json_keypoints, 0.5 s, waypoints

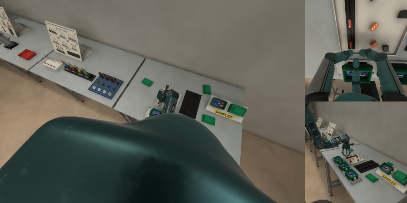R 457 118 62, 0 4 -100, -47 -88 -4, 18, tips 0 -17 153, 15 9 152, -15 9 153. Base. Camera 86 26 859, 39 19 -90, 43 -90 0
{"arm": {"points": [457.2, 112.9, 181.8, 466.3, 134.4, 62.6, 448.6, 101.0, 61.2], "thumb": [0.0, -16.6, 152.7], "index": [15.2, 8.8, 152.4], "middle": [-15.0, 8.7, 152.8]}, "base": [0.0, 0.0, 0.000]}

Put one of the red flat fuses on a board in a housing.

{"arm": {"points": [470.1, 130.1, 177.5, 477.1, 154.0, 58.5, 462.0, 118.8, 56.7], "thumb": [0.0, -16.7, 152.7], "index": [15.4, 8.7, 152.4], "middle": [-15.1, 8.3, 152.8]}, "base": [-0.1, 0.0, 0.000]}
